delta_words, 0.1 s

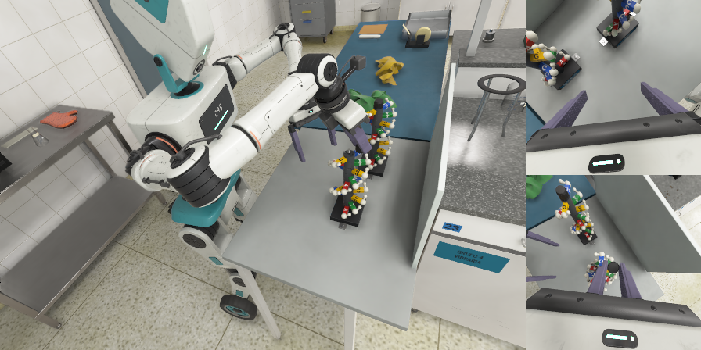R 159 480 570, 40 90 16, 38 0 -92, 27. L 71 670 799, 15 95 -29, -88 0 -47, 128. Base. Camera 780, -14 68 72, 98 20 0

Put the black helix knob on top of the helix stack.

R left 21 down 1 away 20 tipaway 0 close 9 L right 0 B500500500
